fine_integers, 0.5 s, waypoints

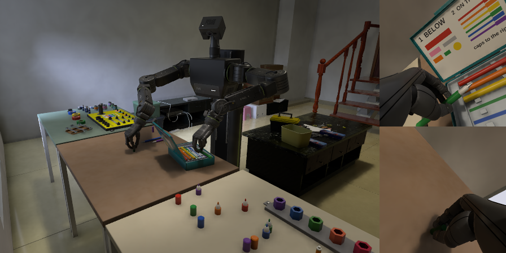R 651 -39 26, 0 0 -100, 100 -5 0, 4, tips 12 28 105, 21 42 106, 5 46 105, -8 34 52, -17 33 47. L 558 308 82, 0 -5 -100, -99 16 0, 7, tips 12 -29 105, 21 -48 106, 6 -48 105, -9 -36 47, -18 -35 42. Base. Camera 1335 954 517, -71 -64 -31, -67 74 0
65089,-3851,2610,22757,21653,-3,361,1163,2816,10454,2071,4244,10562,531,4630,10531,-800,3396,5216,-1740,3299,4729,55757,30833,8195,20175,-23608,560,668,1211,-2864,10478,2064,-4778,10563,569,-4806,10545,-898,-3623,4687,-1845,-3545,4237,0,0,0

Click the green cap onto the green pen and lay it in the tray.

65115,-3877,4019,22758,21653,-1,0,1399,3838,10138,1960,3944,10453,531,4228,10331,-798,3395,4944,-1765,3302,4465,53875,17185,11855,19787,-18002,6112,0,1305,-4389,9945,1902,-4075,10320,492,-4020,10162,-916,-3642,4660,-1812,-3544,4234,0,1,0
